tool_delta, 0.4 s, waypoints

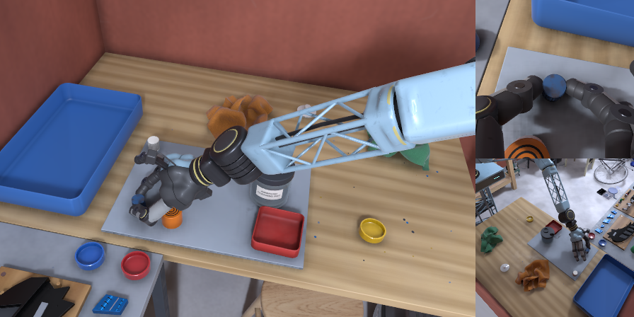R -168 710 597, -73 67 15, 10 -12 99, 23, tips 0 -25 175, 30 95 176, 0 22 177, -30 95 176. Camera 749, 4 69 72, 100 -6 0

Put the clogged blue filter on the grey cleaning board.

R497500501500500500501t500499500i500500500m500500499r500500500
